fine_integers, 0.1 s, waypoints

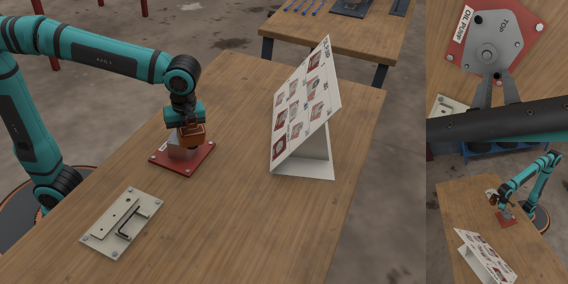R 506 210 89, -1 0 -100, 62 79 -1, 18. Camera 1056 -419 815, -44 61 -66, 81 59 1
50565,20967,8897,-10199,-29626,118,1752

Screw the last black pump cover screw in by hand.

50555,20935,8850,3378,-31165,-12,1752
